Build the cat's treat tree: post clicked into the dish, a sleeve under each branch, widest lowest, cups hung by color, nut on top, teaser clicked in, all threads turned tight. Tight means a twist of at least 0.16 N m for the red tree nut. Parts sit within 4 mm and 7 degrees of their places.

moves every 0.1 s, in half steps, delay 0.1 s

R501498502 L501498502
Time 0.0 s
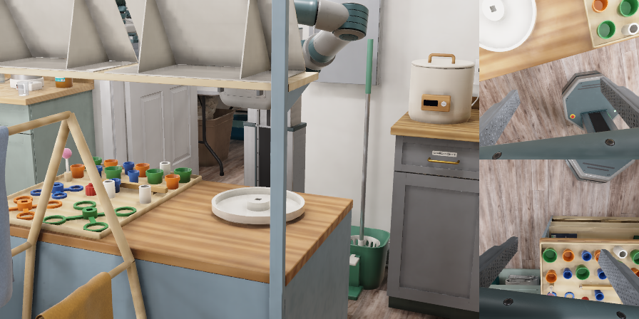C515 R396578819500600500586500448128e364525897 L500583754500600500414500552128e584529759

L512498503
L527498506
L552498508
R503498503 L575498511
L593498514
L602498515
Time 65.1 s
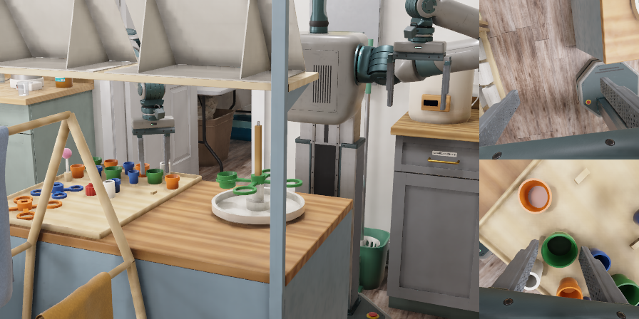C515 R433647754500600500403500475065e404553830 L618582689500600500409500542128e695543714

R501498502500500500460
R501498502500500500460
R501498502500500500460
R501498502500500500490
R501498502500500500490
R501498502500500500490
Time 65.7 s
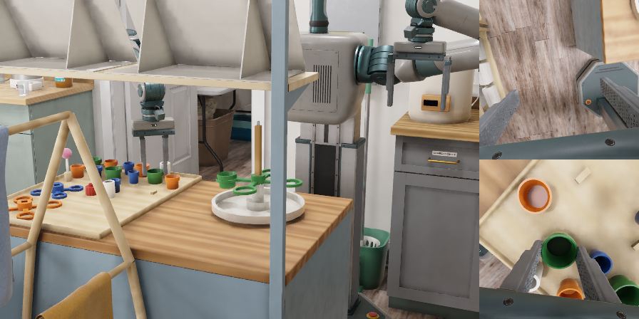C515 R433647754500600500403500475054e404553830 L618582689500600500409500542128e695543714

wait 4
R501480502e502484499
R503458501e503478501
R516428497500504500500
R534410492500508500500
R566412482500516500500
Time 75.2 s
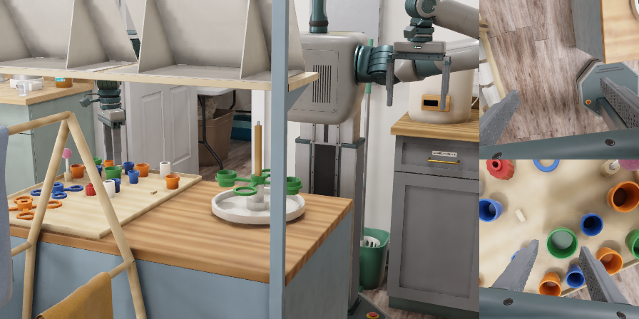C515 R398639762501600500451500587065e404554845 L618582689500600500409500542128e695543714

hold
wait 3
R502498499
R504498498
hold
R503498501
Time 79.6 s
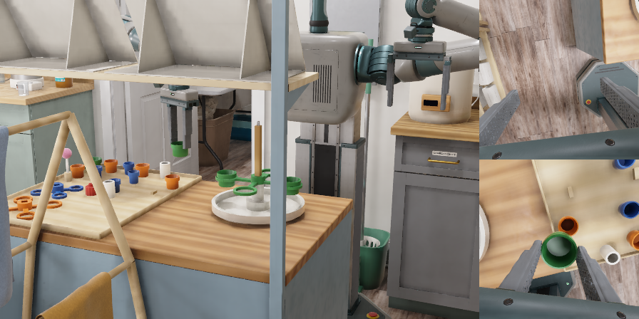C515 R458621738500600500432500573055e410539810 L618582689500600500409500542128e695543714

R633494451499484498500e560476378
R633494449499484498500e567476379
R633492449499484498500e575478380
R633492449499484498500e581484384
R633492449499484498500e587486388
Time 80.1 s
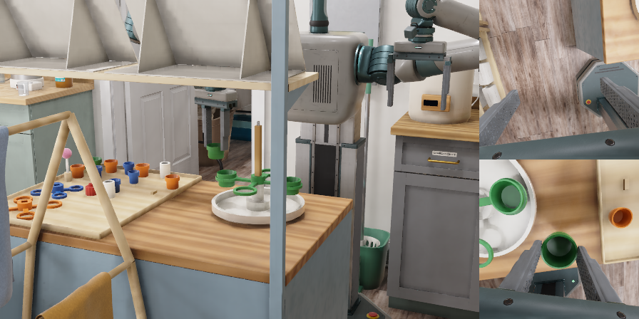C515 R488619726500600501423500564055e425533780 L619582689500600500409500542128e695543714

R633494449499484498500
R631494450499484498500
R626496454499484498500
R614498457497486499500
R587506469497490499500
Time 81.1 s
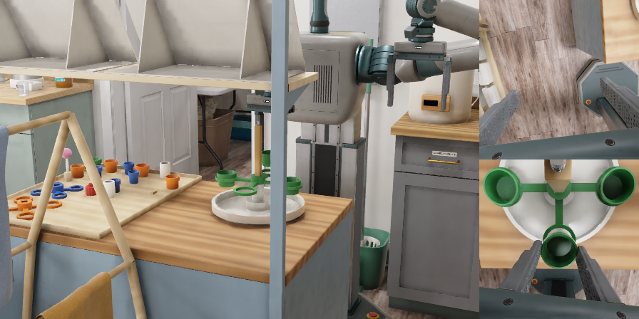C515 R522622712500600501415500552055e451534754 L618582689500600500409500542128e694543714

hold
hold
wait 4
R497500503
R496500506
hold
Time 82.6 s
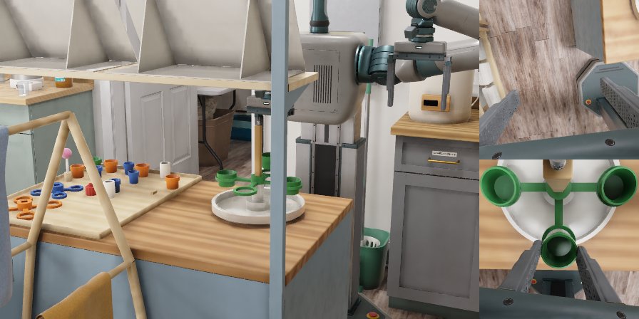C515 R522624712500600501415500552055e451535753 L619583689500600500409500542128e694543714

R499526503
R499530503
R499532503
R499530503
R499524503
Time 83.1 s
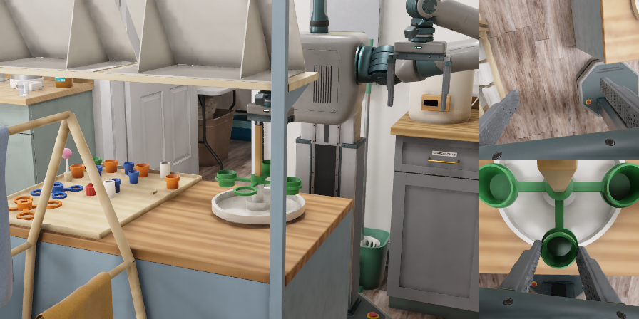C515 R522629712500600500414501552055e450538752 L619583689500600500409500542128e694543714

hold
Re504496498
hold
hold
hold
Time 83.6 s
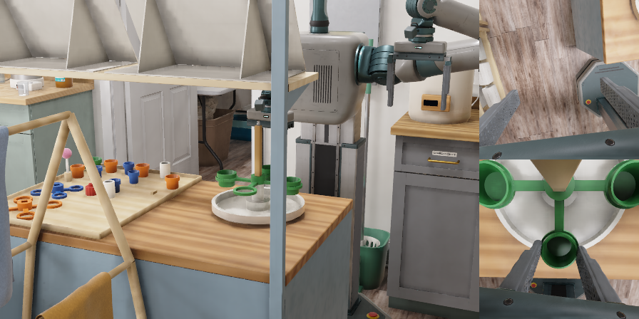C515 R522632712501600500414501552055e451539752 L619583689500600500409500542128e694543714

R499500503
R499500503500500500510
hold
hold
hold
R499488503
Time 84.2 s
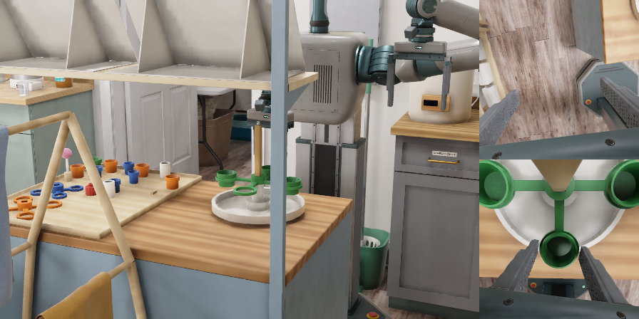C515 R522632712500600500414501552065e451539752 L619583689500600500409500542128e694543714

R497470503
R485454511
R463448525500504500500
R432454540500506500500
R403464553500508500500
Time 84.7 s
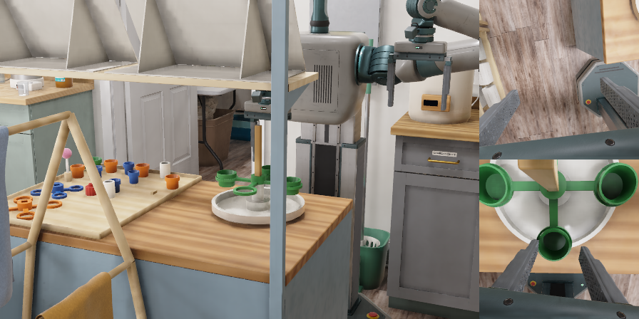C515 R519626714500600500415501553065e449535754 L619583689500600500409500542128e694543714

R384476565500508500500
R376482571500508500500
R372488573500510500500e406500610
R372494573501510502500
R374500572501510502500
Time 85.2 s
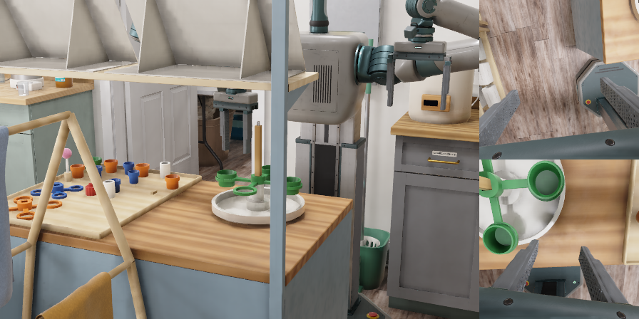C515 R495621727501600499418501558065e430533774 L618582689500600500409500542128e695543714

R374506572503510501500
R372510573502510499500
R372516573502510499500e437530630
R372518573501510502500
R374520572501510502500
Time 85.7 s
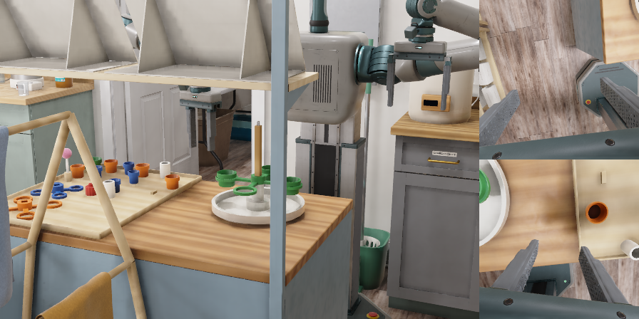C515 R468623741501600499423501564065e413538801 L618583689500600500409500542128e695543714

R374520572501510502500
R374520572501510502500
R373522570501510502500e478540625
R373520570501510502500e485540622
R373520570501510502500e492540617
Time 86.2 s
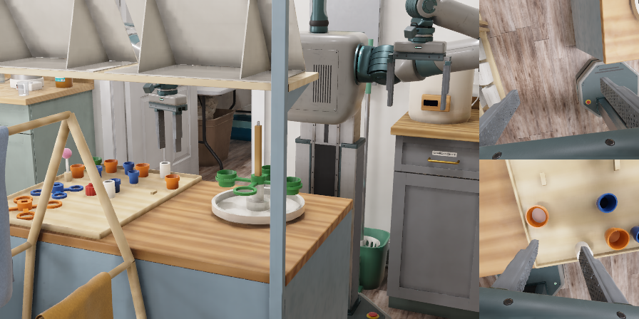C515 R442628756501600499428501569065e405547829 L618582689500600500409500542128e695543714

R374520572501510502500e498542610
R376520571501510502500e503542601
R376522571501510502500e507538591
R376520571501510502500
R375520569501510502500
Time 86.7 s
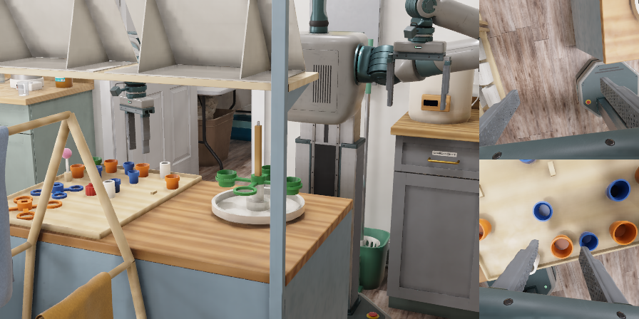C515 R416632770501600499433501574065e405556853 L618582689500600500409500542128e695543714

R374520572501510502500
R374520572501510502500
R376520571501510502500
R379520568499508503500
R393516560501508502500
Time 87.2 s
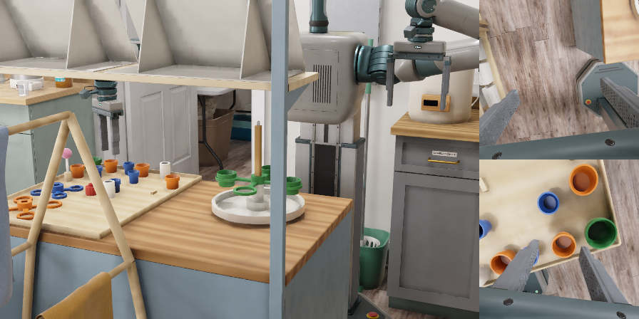C515 R387637786501600500438501579065e408563869 L618582689500600500409500542128e695543714

R416512547
R444506531501504502500
hold
R490500507
hold
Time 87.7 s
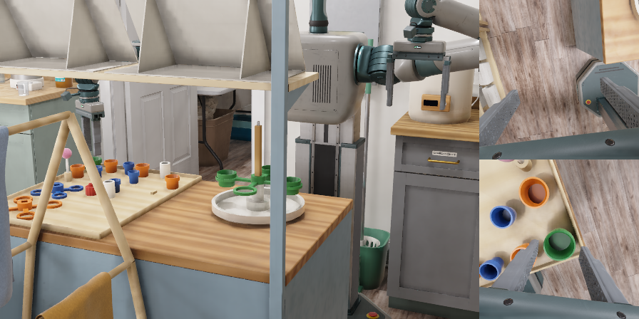C515 R376639792501600500441501580065e408565871 L618582689500600500409500542128e694543714

hold
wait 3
R504496498
hold
hold
hold
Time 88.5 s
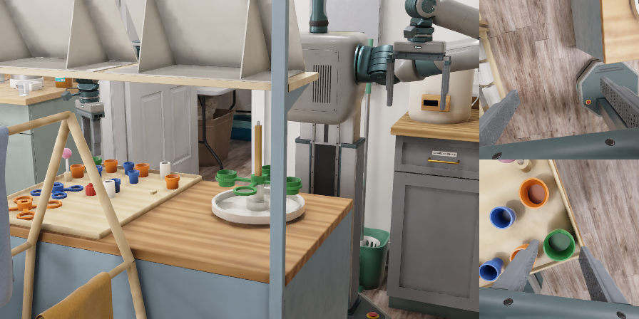C515 R376639792500600500441500580065e408564871 L618582689500600500409500542128e694543714

R505516502
R506532504
R504542505
R503538503
R502524504498500501500
hold
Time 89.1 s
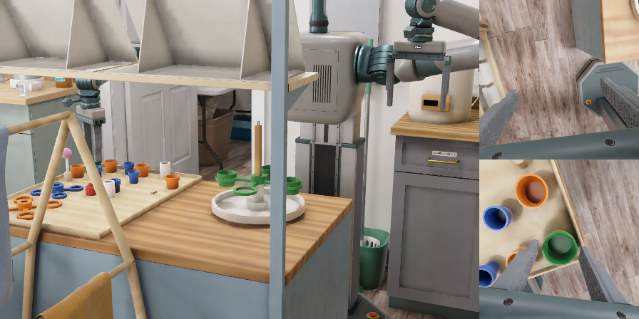C515 R376645792500600500441500580065e408565870 L618582689500600500409500542128e694543714

hold
R503500501500500500460
R503498501500500500460
R502498499500500500460
R503498501500500500490
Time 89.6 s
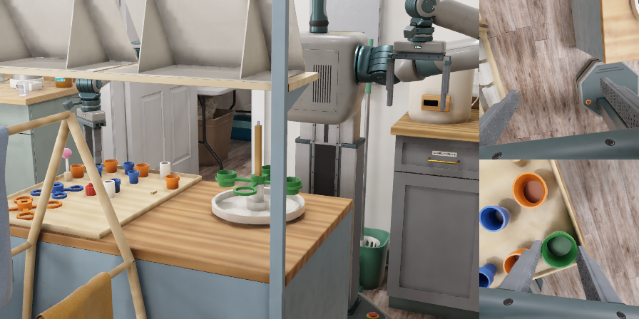C515 R376647793500600499441500580055e408565871 L618582689500600500409500542128e694543714

R503498501500500500490
R501498502500500500490
hold
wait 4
R503480501
R504458500
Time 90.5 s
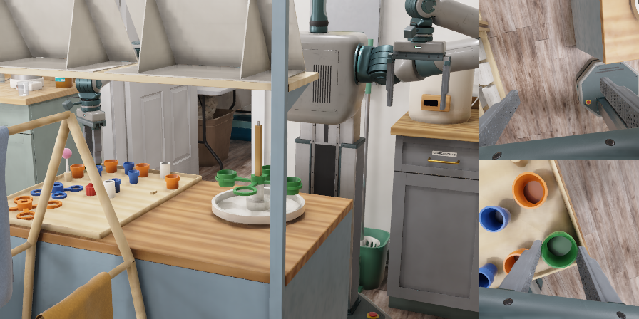C515 R376647793500600500441500580055e408565871 L618582689500600500409500542128e694543714

R513426490
R527406477
R550402454
R570410435500498500500e489466455
R584422422e486456438
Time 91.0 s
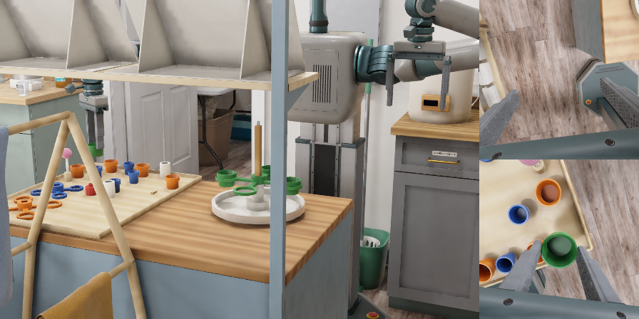C515 R381631788500600499441501580055e408564870 L618582689500600500409500542128e694543714

R592432414500496500500
R595440413
R597448412
R600458409499498498500
R601466406499496498500
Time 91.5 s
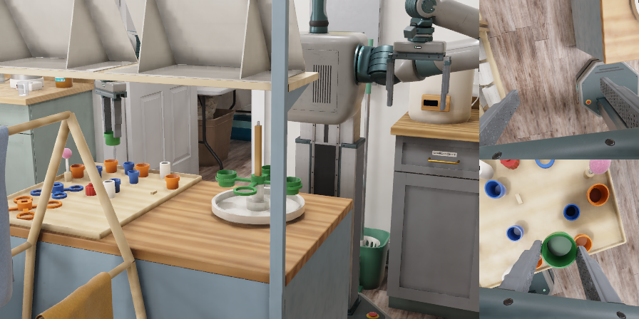C515 R402618768499600499439500579055e405553853 L618582689500600500409500542128e694543714

R603476405e498450396
R604482403
R605490404500498500500
R605496404500496500500
R605500404
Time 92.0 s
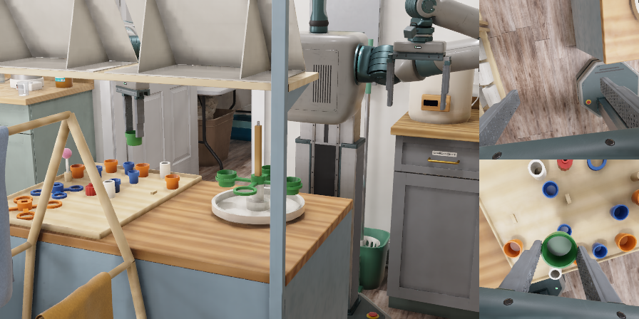C515 R420615749499600500438500578055e405545835 L618582689500600500409500542128e694543714

R604502403499496498500e525470376
R604502403e532468377
R602504403497496499500
R603504405
R602502403497496499500
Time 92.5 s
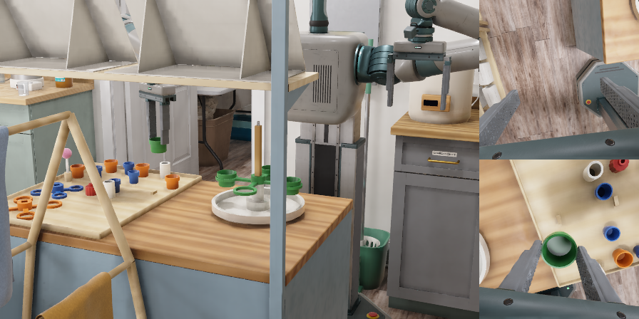C515 R444616726500600500436500576055e412538805 L618583689500600500409500542128e695543714

R605502404
R604502403
R604502403497498499500e570492380
R603504405498496501500e576494384
R603502405e582496388
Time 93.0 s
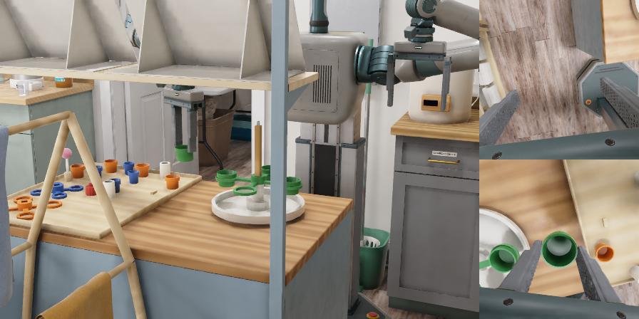C515 R465616705500600500434500575055e425536780 L619583689500600500409500542128e695543714

R603502405497496499500e586504391
R602502403
R600504404497496499500
R600504404
R601504406
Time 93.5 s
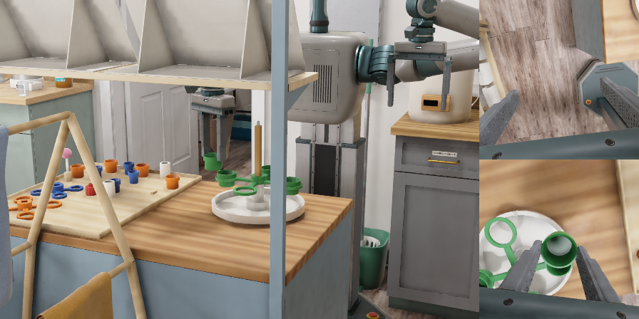C515 R486617685500600500432500573055e443537758 L619583689500600500409500542128e695543714

R597504408498498501500
R589508418498496501500
R565514439
R541518463
R519518483497500499500
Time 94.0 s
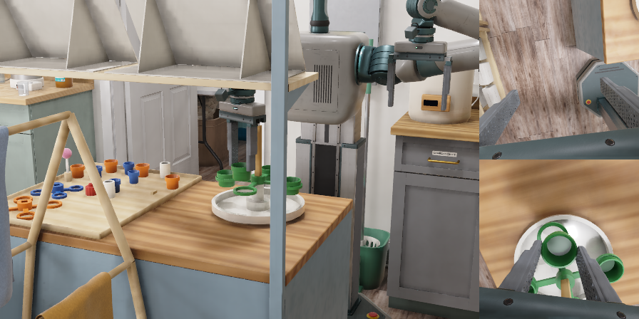C515 R503620669500600500431500572055e462542744 L619583689500600500409500542128e695543714

R505516496
R498512501
R499510503
R499506503
hold
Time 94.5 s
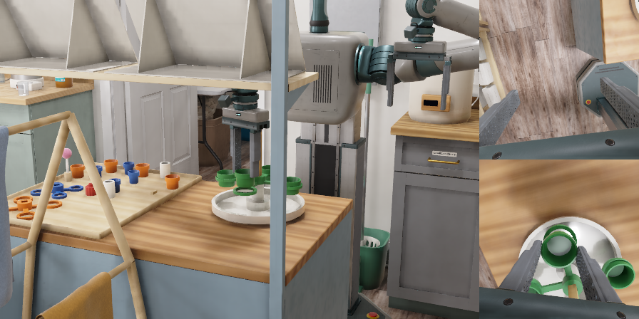C515 R504623668500600499431501572055e463544743 L619583689500600500409500542128e695543714

hold
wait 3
R498498505
R496498506
hold
hold
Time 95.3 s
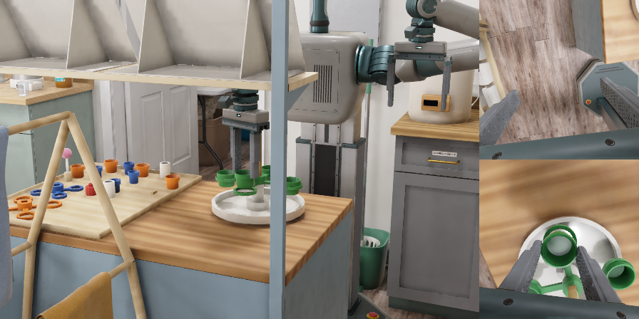C515 R504623668500600499431501572055e463544743 L619583689500600500409500542128e695543714

hold
hold
R499508503
R502520504
R502532504
R502538504
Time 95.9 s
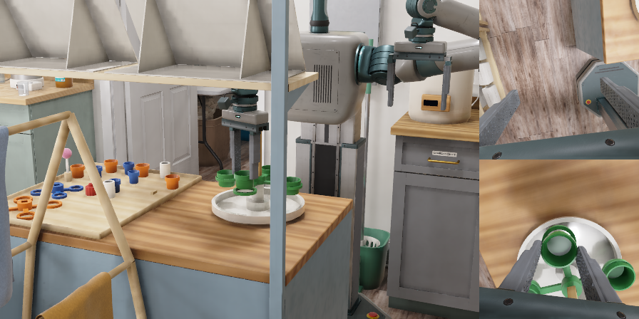C515 R504625668500600499431501572055e463545743 L619583689500600500409500542128e695543714

R499536503
R500532504
R500520504
hold
hold
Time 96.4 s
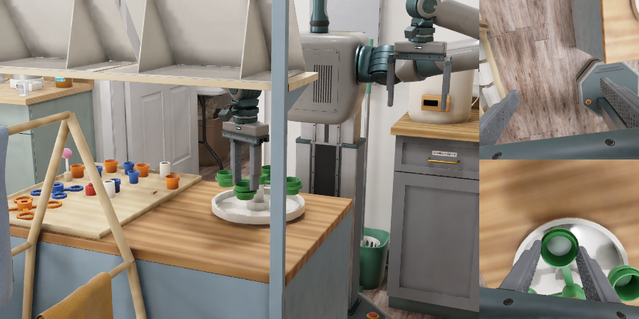C515 R504632668500600499431501572055e462549742 L619583689500600500409500542128e695543714

hold
R499498503500500500510
hold
hold
R499498503
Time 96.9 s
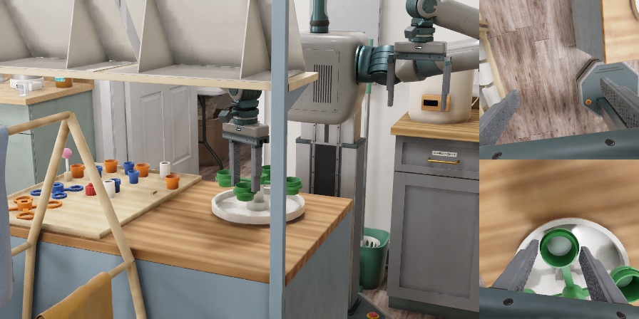C515 R504632668500600499431501572065e463549742 L619583689500600500409500542128e695543714

R499496503
R497480503
R493462505
R477454512494496502500
R454456524492494506500
R421468539484490509500e430458550
R395478550481486511500e408462568
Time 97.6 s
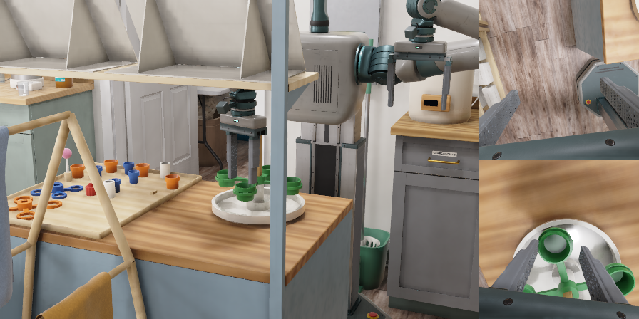C515 R499625670498600496429501571065e456543747 L619583689500600500409500542128e695543714

R379488557480484513500
R376492560478482514500
R374494561478482514500
R374498561476482515497
R374502561476482515500
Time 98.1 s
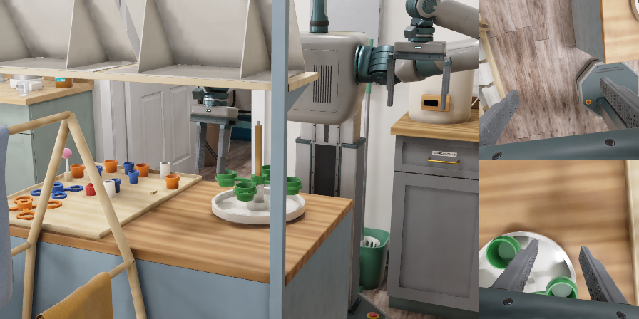C515 R477623680491598481422504562065e438538763 L618582689500600500409500542128e695543714

R374506561476482515500e411506613
R374510561478482514500e419512614
R376514560478482514494
R376518560478484514500
R378524560478484514496
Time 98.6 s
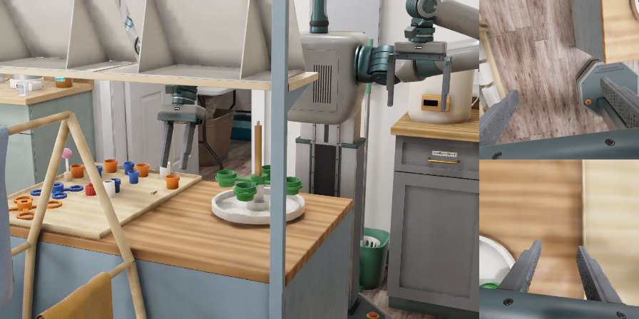C515 R448625693484591461413505549056e416541792 L619582689500600500409500542128e695543714

R378528560476484515500e440550628
R379528559476482515497e450546631
R379528559476482515500
R379530559478484514496
R383530557478484514500
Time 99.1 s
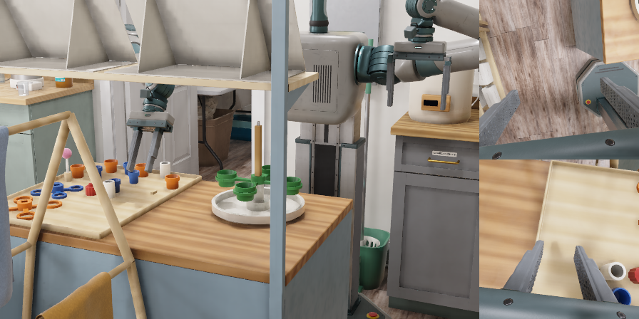C515 R423631705481581445407503537045e405551820 L618583689500600500409500542128e695544714

R390528554478484514500
R409522546481486511500
R433516536486490508500
R461508521
R482502510
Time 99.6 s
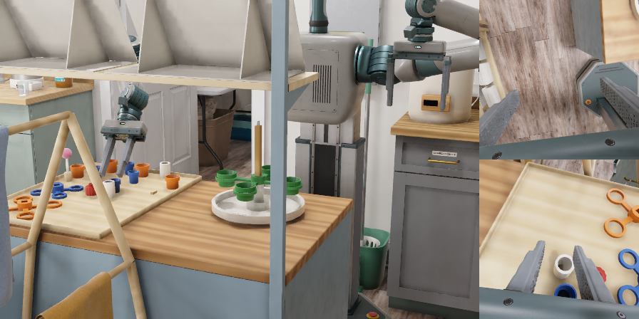C515 R404636714481572433404501528045e403559838 L618582689500600500409500542128e695543714

hold
hold
hold
hold
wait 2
R504498500
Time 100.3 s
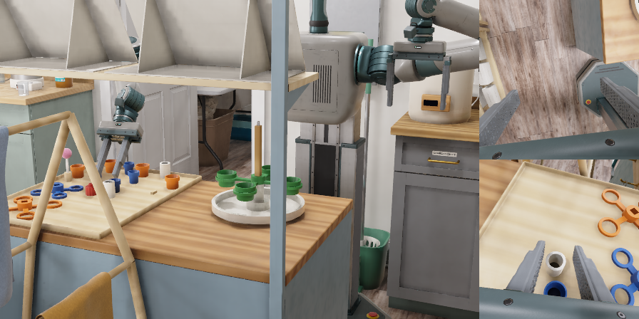C515 R402637715481571432404500528045e403560840 L618582689500600500409500542128e695543714

hold
hold
hold
hold
R503510503498500501500
R504522505
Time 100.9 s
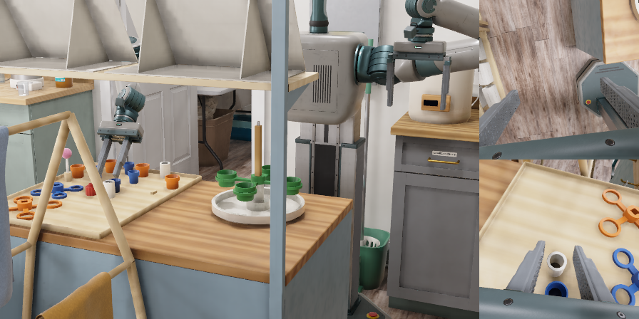C515 R402637715480571432404500528045e403560840 L618582689500600500409500542128e695543714

R502538506
R502544506
R502544504
R502534504
R501520502
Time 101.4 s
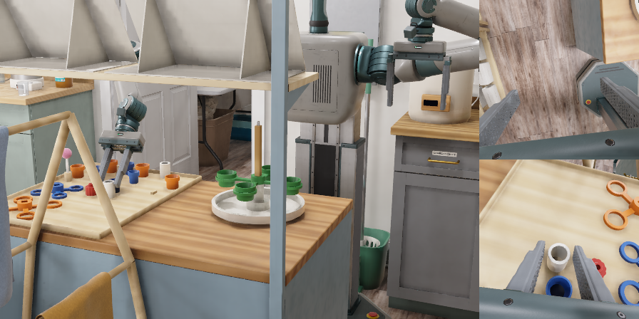C515 R403646716480570432404500528045e403564839 L618582689500600500409500542128e695543714

hold
hold
R501498502500500500460
R501498502500500500460
R501498502500500500468
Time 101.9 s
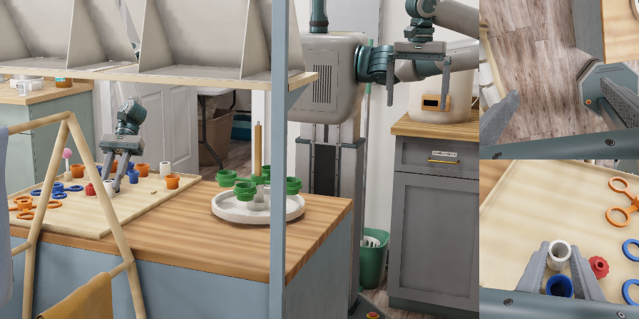C515 R403647716480570432404500528032e403565839 L618582689500600500409500542128e695543714

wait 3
R503478501
R506458499
R530436494500496500500
R558428488500490500500
R587424480500486500500e501468478
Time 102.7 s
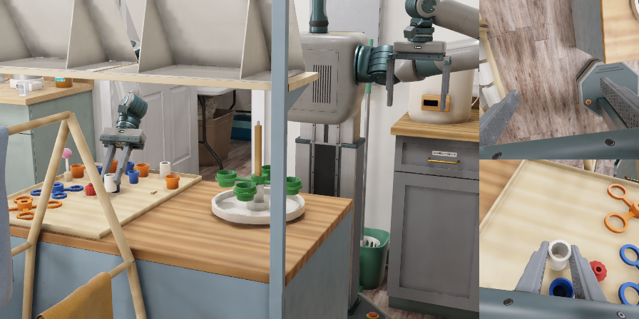C515 R405640715481570432404500527033e403563840 L618582689500600500409500542128e695543714

R609426475500482500500e501466471
R620426470500480500500e502464460
R624428470500478500500e505466450
R626426469500478500500e507458445
R627426471500478500500e509456440
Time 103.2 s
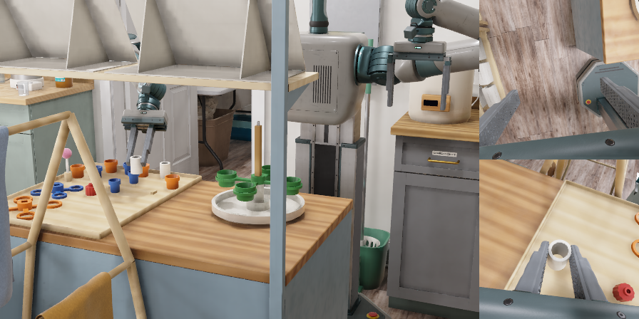C515 R430624708491570429401500512033e404555832 L618582689500600500409500542128e694543714

R625428472500478500500e513456434
R625428472500478500500e514454433
R625428472500478500500e517452429
R625428472499478498500e523448427
R625428472499478498500e529446422
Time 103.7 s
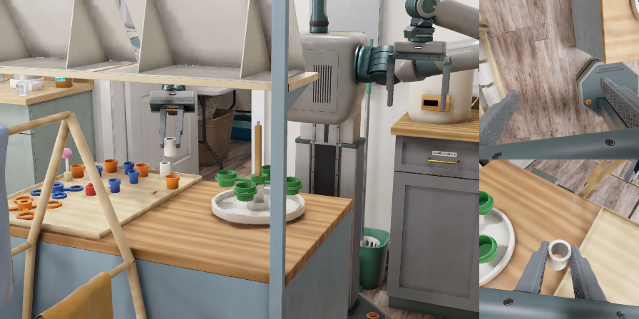C515 R456609702502570429400499497033e407545818 L618582689500600500409500542128e695543714

R627428471500478500500e531444421
R625428472500478500500e537442421
R625428472500478500500e542440421
R625428472500478500500e545440424
R626426474499478498500e552442423
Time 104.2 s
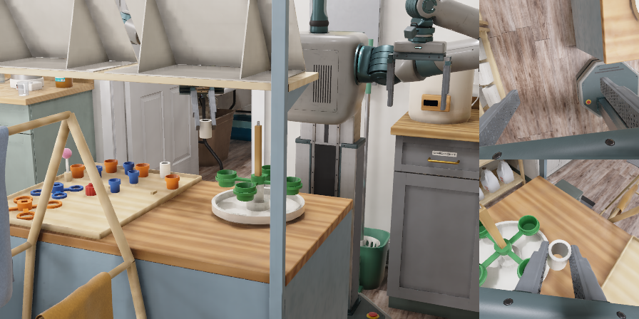C515 R482594695513571430402500482033e414533802 L619583689500600500409500542128e695543714

R626426474499478498500e555442426
R624428474499480498500e559444429
R616434476498480501500e560450432
R606444478498482501500e556458439
R580464483498486501500
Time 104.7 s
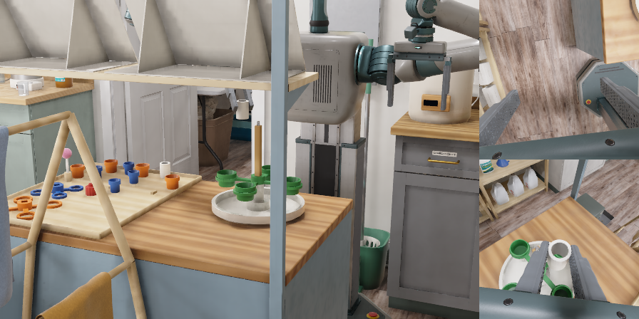C515 R505582689522571433405499469033e424523790 L619583689500600500409500542128e695543714

R552486490499490498500
R525502498
R510510502
R502510504
R502510504
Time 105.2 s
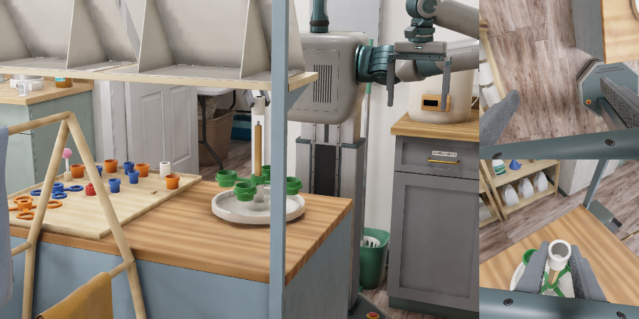C515 R514580687526570434407500464033e429520783 L618583689500600500409500542128e695543714

hold
hold
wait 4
R497498503
R495498504
hold
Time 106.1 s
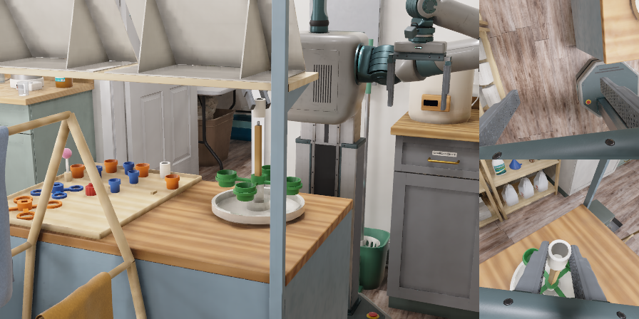C515 R514581687526570434407500463033e429521783 L619583689500600500409500542128e695543714

hold
hold
hold
R498508505
R498516505
R498522505
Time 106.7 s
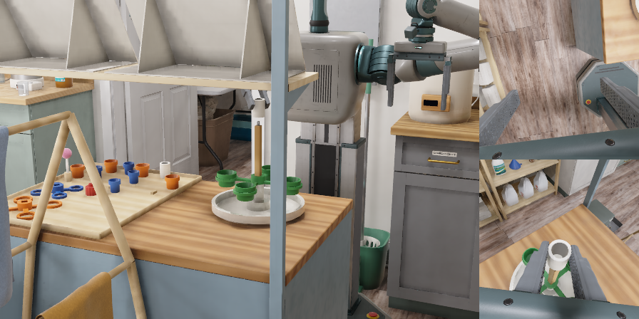C515 R514581687526570434407500463033e429521783 L619583689500600500409500542128e695543714

R497522503502500499500
R499522503
R499522503e501508493
R500520504
R500516504
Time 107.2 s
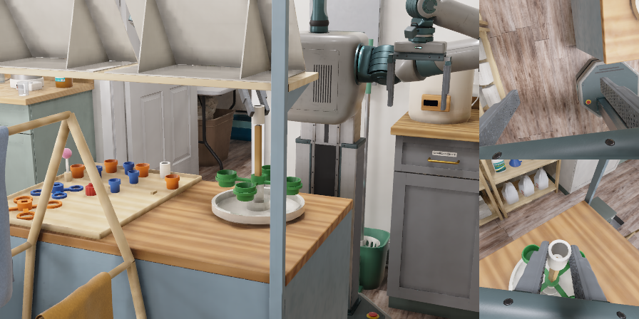C515 R513586688526571434407501464033e428524782 L619583689500600500409500542128e695543714

R500510504
hold
hold
hold
hold
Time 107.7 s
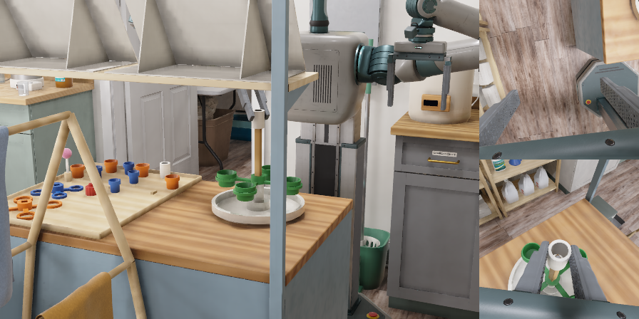C515 R513589688526571434407500464033e428525781 L619583689500600500409500542128e695543714

R499514503
R499532503
R499562503
R499584503e493560475
R497602503498500501500e493572473
R497606503e493580473
